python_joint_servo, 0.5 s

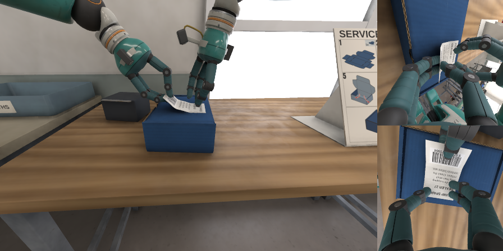R joints 97 44 -63 84 91 -80 50, 558 -28 106, 2 29 -96, 98 16 7, 34, tips 0 -27 145, 12 25 147, -12 25 147. L joints 101 57 -83 83 -50 53 -62, 564 49 110, -5 -66 -75, -5 -75 66, 0, tips 0 7 144, 12 -5 146, -12 -6 146. Torso joints 418. Base. Head -1 26. Camera 193 -2 201, 90 -1 -44, -2 -100 0
right.servo_j([1.698, 0.769, -1.104, 1.473, 1.581, -1.392, 0.868])
right.gripper.move(0.034)
right.move_thumb(0.000, -0.027, 0.145)
right.move_index(0.012, 0.025, 0.147)
right.move_middle(-0.012, 0.025, 0.147)
left.servo_j([1.767, 1.002, -1.441, 1.443, -0.871, 0.933, -1.089])
left.gripper.move(0.000)
left.move_thumb(0.000, 0.007, 0.144)
left.move_index(0.012, -0.005, 0.146)
left.move_middle(-0.012, -0.006, 0.146)
torso.move(0.418)
base.move(0.000, 0.000, 0.000)
head.move(-0.017, 0.452)

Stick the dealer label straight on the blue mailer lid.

right.servo_j([1.683, 0.763, -1.109, 1.474, 1.571, -1.381, 0.869])
left.servo_j([1.767, 1.003, -1.441, 1.444, -0.871, 0.932, -1.088])
left.move_thumb(0.000, -0.008, 0.137)
left.move_index(0.012, 0.007, 0.140)
left.move_middle(-0.012, 0.005, 0.141)
